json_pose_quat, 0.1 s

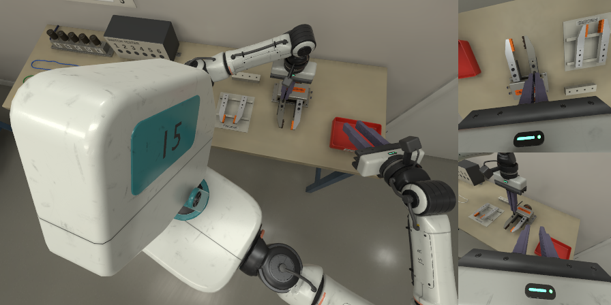R 471 -257 243, 61 55 -58, 67 -74 0, 26. L 552 -24 105, 0 0 -100, -32 95 0, 4. Base. Camera 95 -133 846, 21 21 -95, 54 -84 -7
{"right": {"position": [0.471, -0.257, 0.243], "rotation": [0.166, -0.829, -0.318, -0.430], "gripper": 0.026}, "left": {"position": [0.552, -0.024, 0.105], "rotation": [0.002, 0.163, -0.987, 0.000], "gripper": 0.004}, "base": [0.000, 0.000, 0.000]}

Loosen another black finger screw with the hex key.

{"left": {"position": [0.551, -0.029, 0.105], "rotation": [0.002, -0.076, -0.997, 0.000], "gripper": 0.000}}
